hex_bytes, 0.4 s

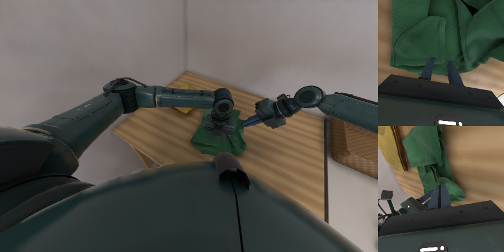R 242 414 330, -54 82 19, 77 57 -27, 3. L 129 472 293, 12 99 -5, 94 -13 -32, 32. Base. Head 14 53. Camera 1276, 0 79 61, 100 0 0

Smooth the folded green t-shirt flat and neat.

79D8457918247FA804F2380283D8E2800800800B4C800800800800800
